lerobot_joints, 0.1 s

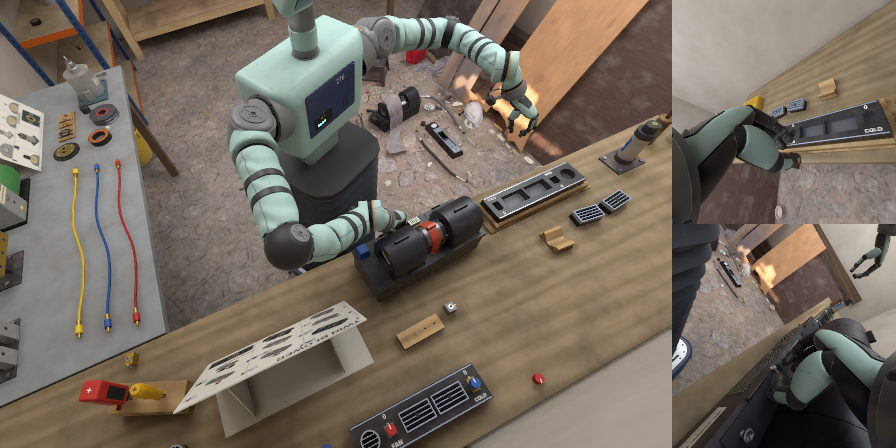R joints 80 50 -109 120 42 -29 48, 341 -56 101, 6 -2 -100, 24 97 0, 7, tips 15 25 90, 15 53 91, 5 37 63. L joints 23 71 -16 115 76 -89 73, 469 377 240, 0 0 -100, -99 -17 0, 16, tips 12 -25 105, 18 -53 105, 3 -53 105. Torso joints 336. Base. Camera 607 -535 992, -40 37 -84, 76 64 -8
{"right_j1.pos": 79.6, "right_j2.pos": 49.8, "right_j3.pos": -108.5, "right_j4.pos": 119.8, "right_j5.pos": 42.0, "right_j6.pos": -29.4, "right_j7.pos": 48.3, "right_grip.pos": 9, "right_thumb_x.pos": 14.6, "right_thumb_y.pos": 25.3, "right_thumb_z.pos": 90.5, "right_index_x.pos": 14.7, "right_index_y.pos": 53.2, "right_index_z.pos": 91.2, "right_middle_x.pos": 5.4, "right_middle_y.pos": 36.6, "right_middle_z.pos": 62.6, "left_j1.pos": 22.9, "left_j2.pos": 71.3, "left_j3.pos": -16.2, "left_j4.pos": 114.9, "left_j5.pos": 75.8, "left_j6.pos": -88.8, "left_j7.pos": 73.2, "left_grip.pos": 20, "left_thumb_x.pos": 12.5, "left_thumb_y.pos": -25.0, "left_thumb_z.pos": 104.9, "left_index_x.pos": 17.8, "left_index_y.pos": -53.4, "left_index_z.pos": 105.2, "left_middle_x.pos": 3.1, "left_middle_y.pos": -53.3, "left_middle_z.pos": 105.0, "t1.pos": 336.2, "forward.pos": 0.0, "left.pos": 0.0, "turn_left.pos": 0.0}

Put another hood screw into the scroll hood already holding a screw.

{"right_j1.pos": 79.1, "right_j2.pos": 49.8, "right_j3.pos": -108.4, "right_j4.pos": 119.7, "right_j5.pos": 41.6, "right_j6.pos": -29.5, "right_j7.pos": 48.3, "right_grip.pos": 8, "right_thumb_x.pos": 14.7, "right_thumb_y.pos": 25.2, "right_thumb_z.pos": 90.5, "right_index_x.pos": 14.4, "right_index_y.pos": 53.3, "right_index_z.pos": 91.2, "right_middle_x.pos": 5.4, "right_middle_y.pos": 36.6, "right_middle_z.pos": 62.7, "left_j1.pos": 22.9, "left_j2.pos": 71.3, "left_j3.pos": -16.2, "left_j4.pos": 114.9, "left_j5.pos": 75.8, "left_j6.pos": -88.8, "left_j7.pos": 73.2, "left_grip.pos": 20, "left_thumb_x.pos": 12.5, "left_thumb_y.pos": -24.8, "left_thumb_z.pos": 104.9, "left_index_x.pos": 17.9, "left_index_y.pos": -53.3, "left_index_z.pos": 105.2, "left_middle_x.pos": 3.1, "left_middle_y.pos": -53.4, "left_middle_z.pos": 104.9, "t1.pos": 336.2, "forward.pos": 0.0, "left.pos": -0.2, "turn_left.pos": 0.0}
